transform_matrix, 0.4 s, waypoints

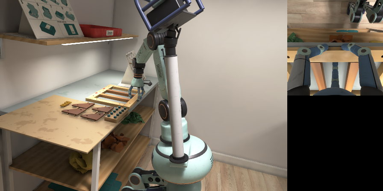R 267 -314 18, -7 0 -100, 49 87 -4, 46, tips 0 -29 146, 25 13 146, -31 19 147. Base. Camera -146 1157 534, 23 -92 -31, -95 -28 12
matrix: -0.868 0.491 -0.066 0.267 0.493 0.870 -0.003 -0.314 0.056 -0.035 -0.998 0.018; gripper: 0.046; thumb: 0.000 -0.029 0.146; index: 0.025 0.013 0.146; middle: -0.031 0.019 0.147
base: 0.000 0.000 0.000

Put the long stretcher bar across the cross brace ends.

matrix: -0.868 0.491 -0.069 0.275 0.493 0.870 -0.002 -0.314 0.059 -0.036 -0.998 0.016; gripper: 0.031; thumb: 0.000 -0.025 0.144; index: 0.017 0.016 0.144; middle: -0.018 0.011 0.143
